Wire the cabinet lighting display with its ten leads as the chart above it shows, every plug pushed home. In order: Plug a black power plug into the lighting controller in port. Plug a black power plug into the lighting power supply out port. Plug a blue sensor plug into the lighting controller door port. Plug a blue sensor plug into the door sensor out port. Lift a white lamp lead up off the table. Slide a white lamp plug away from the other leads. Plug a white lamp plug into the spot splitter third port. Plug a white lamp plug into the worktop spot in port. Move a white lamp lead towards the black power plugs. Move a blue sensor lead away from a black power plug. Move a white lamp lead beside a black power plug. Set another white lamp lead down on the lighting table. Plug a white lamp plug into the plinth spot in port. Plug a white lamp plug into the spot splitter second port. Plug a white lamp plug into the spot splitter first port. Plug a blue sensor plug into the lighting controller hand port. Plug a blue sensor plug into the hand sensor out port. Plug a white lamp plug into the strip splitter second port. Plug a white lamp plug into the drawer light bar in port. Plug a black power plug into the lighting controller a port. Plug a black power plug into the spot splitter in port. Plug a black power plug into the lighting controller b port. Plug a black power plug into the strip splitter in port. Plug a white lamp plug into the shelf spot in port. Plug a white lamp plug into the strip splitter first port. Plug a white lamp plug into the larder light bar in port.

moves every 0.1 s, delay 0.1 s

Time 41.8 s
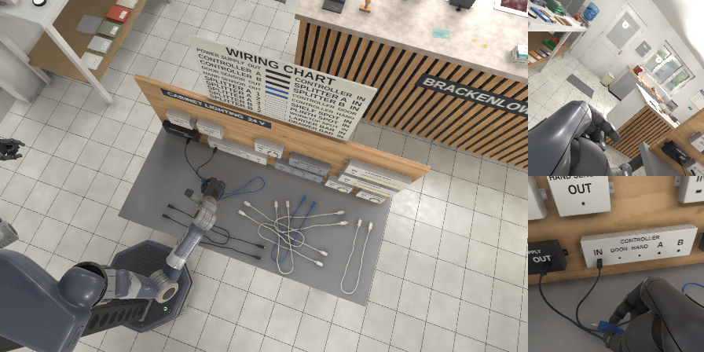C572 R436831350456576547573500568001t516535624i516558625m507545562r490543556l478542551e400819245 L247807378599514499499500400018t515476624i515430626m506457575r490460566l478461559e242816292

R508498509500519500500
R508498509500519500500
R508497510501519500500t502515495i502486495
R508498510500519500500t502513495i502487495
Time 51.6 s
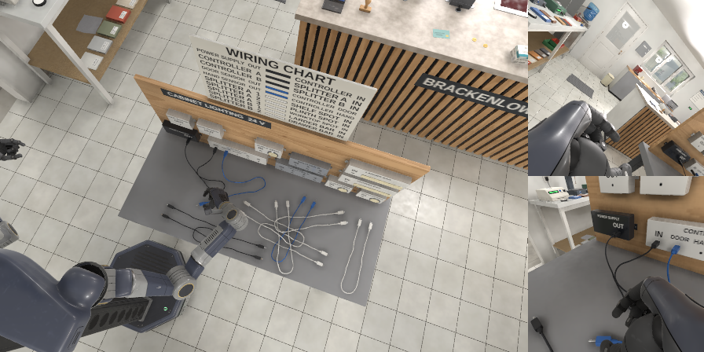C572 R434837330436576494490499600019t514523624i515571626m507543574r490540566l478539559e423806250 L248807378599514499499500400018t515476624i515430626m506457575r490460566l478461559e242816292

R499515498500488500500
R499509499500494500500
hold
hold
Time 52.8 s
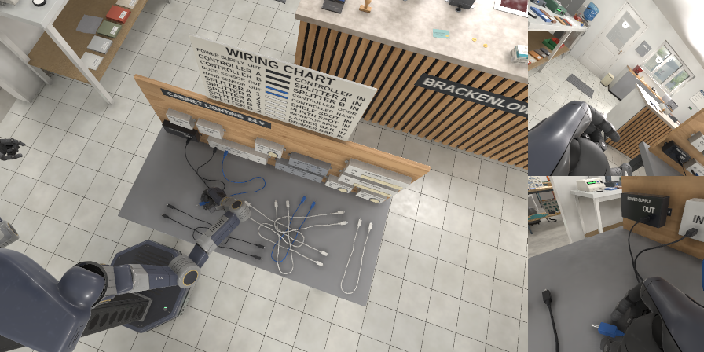C572 R431848331438577482472500596011t515528624i516565625m506543574r490540566l478539559e424803257 L248807378599514499499500400018t515476624i515430626m506457575r490460566l478461559e242816292

Rt501506499i501493499m500500498r500500498l501500499
Rt499494502i499507502m500500502r500500501l500500501
Rt499498501i499500501l500500501
Rt499501501i500499501
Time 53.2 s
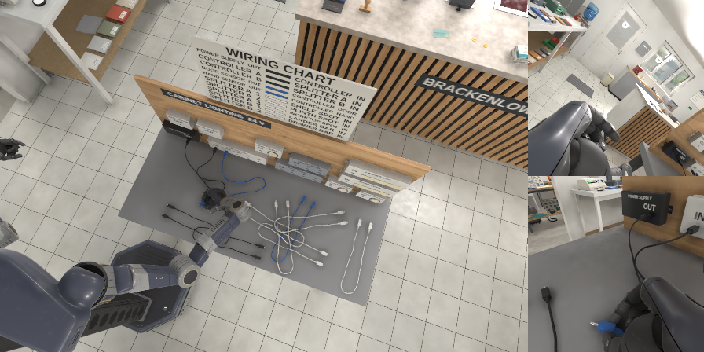C572 R431848331438577482472500596005t516532623i516562625m506543573r490540565l479539559e424803258 L248807378599514499499500400018t515476624i515430626m506457575r490460566l478461559e242816292

Rt499503501
Rt499504500i500495500
Rt499505500i500495500
Rt499506500i500496500
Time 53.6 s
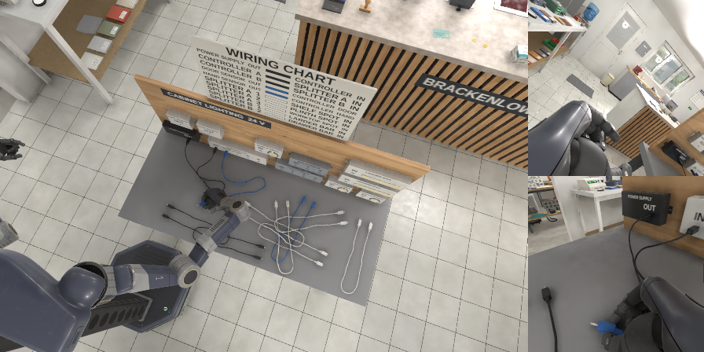C572 R431848331438577482472500596003t516533625i516559626m506543575r490540566l479539560e424803258 L248807378599514499499500400018t515476624i515430626m506457575r490460566l478461559e242816292

Rt499509497i501492497m500500499r500500499l500500499
Rt501518493i503484493m500500497r500500497l500500497
Rt502525489i505477489l501500497
Rt501524490m500500497r500500497
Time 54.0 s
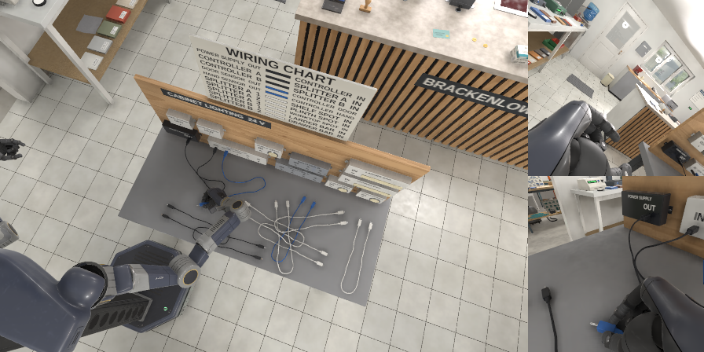C572 R431848331438577482472500596001t517535624i516557625m507544573r490540564l478539558e424803258 L248807378599514499499500400018t515476624i515430626m506457575r490460566l478461559e242816292

Ri504477490m500500497r500500497l501501498
R500500499m500500497l501501498
Rm500500497r500500497l500500498
Rt500519493i502480491m500500497r500500497l500500498
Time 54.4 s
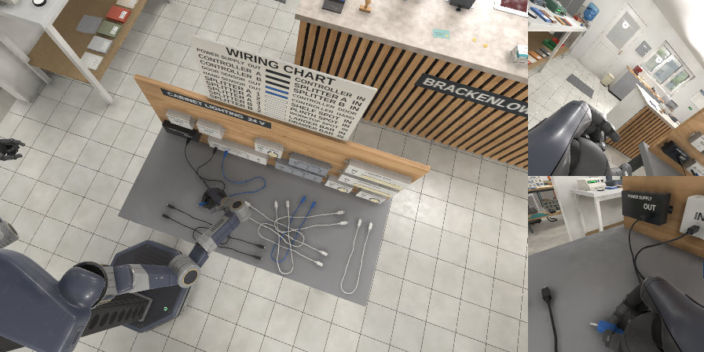C572 R431848331438577482472500596000t517536624i518558626m507544569r490540561l479540555e424803258 L248807378599514499499500400018t515476624i515430626m506457575r490460566l478461559e242816292

Rt500517494i501482492m500500497l500500498
R500498499t499512496i501487495m500500497r500501497l500501498
R500492499500501500500t501517494i503483493m500500497l500501498e502499495
R500484499500504500500t501515495i503484494m500500497e501501490
